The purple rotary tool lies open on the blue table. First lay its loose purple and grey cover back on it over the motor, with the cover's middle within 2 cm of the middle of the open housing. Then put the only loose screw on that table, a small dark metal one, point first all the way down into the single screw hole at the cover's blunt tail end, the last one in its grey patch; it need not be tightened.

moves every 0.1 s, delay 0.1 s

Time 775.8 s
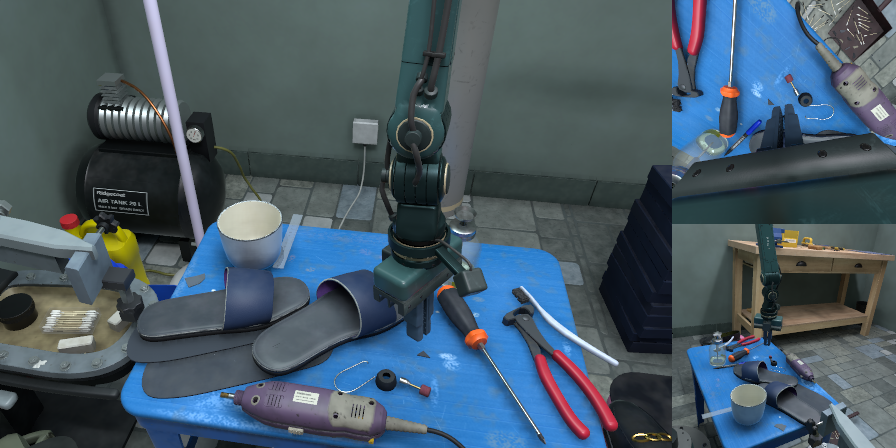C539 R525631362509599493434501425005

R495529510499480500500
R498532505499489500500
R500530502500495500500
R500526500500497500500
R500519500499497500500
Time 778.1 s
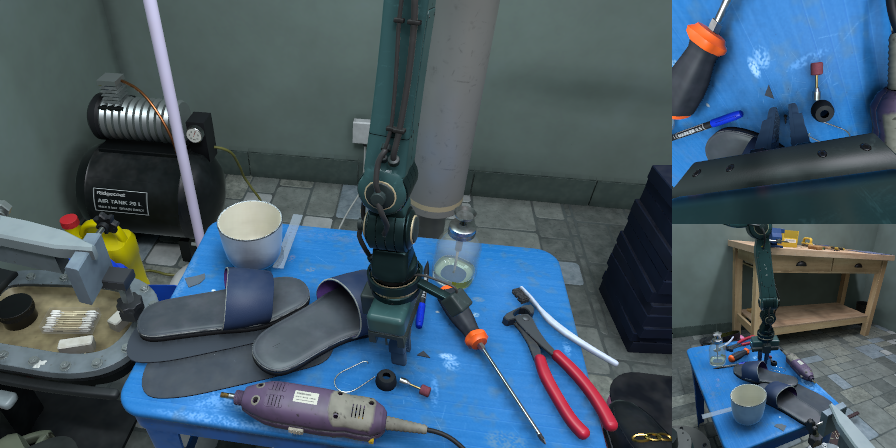C539 R523651368513599495464500407015

R500482500502510502500
R499486500504523505500
R499492500506534508500
R499495500505539510500
R499496500504540510503
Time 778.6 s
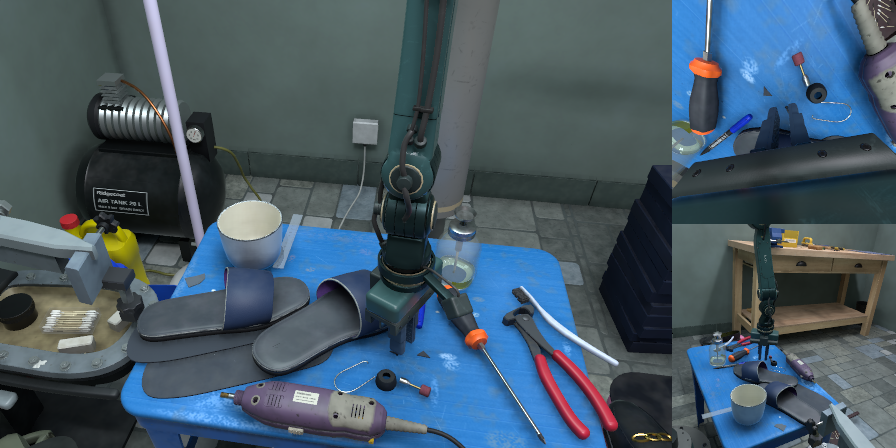C539 R523645368503600499431501428015

R500496501502540510500
R500495500501540511500
R499495500499540512500
R499496500498540513500
R499496501496541514500
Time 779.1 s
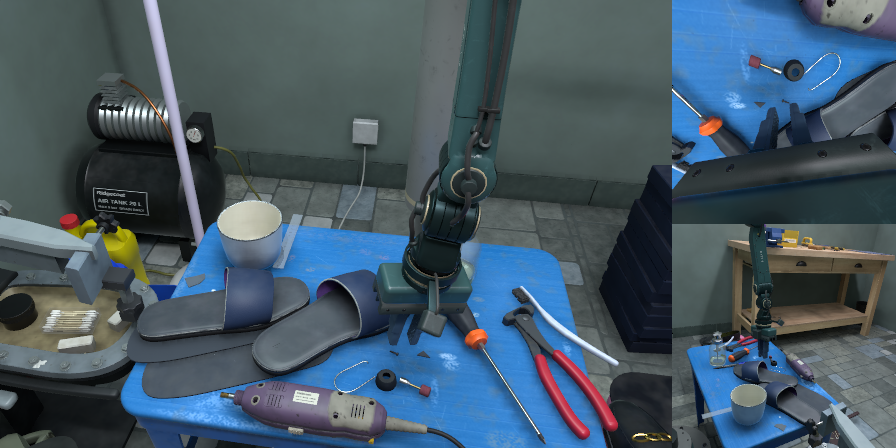C539 R522643368483598506401484495018

R499497501494540515500
R499499500493540515500
R499501500491539515500
R500502501489539516500
R500502500487538517500
